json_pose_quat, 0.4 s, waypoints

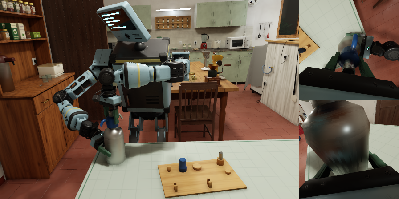R 503 -60 64, 37 88 -31, 92 -39 0, 96. L 501 -66 220, -1 1 -100, -54 -84 0, 55. Base. Camera 1352 264 610, -94 -16 -31, -16 99 -4
{"right": {"position": [0.503, -0.060, 0.064], "rotation": [0.325, -0.674, -0.447, -0.491], "gripper": 0.096}, "left": {"position": [0.501, -0.066, 0.220], "rotation": [0.004, -0.960, 0.281, 0.004], "gripper": 0.055}, "base": [0.000, 0.000, 0.000]}

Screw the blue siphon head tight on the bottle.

{"right": {"position": [0.502, -0.061, 0.064], "rotation": [0.326, -0.673, -0.447, -0.492], "gripper": 0.080}, "left": {"position": [0.500, -0.067, 0.220], "rotation": [-0.004, -0.731, 0.683, 0.005], "gripper": 0.040}}
